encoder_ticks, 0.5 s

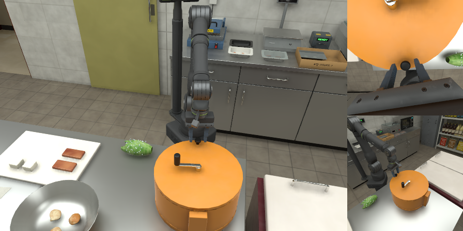R joints 34 -7 115 0 67 -2, 277 -175 208, 8 -5 -100, -53 -85 0, 48. Camera 924 -699 951, -68 42 -60, 53 85 0
2438,1971,3356,2048,2806,2025,48

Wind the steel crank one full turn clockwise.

2471,1996,3244,2050,2915,1399,48
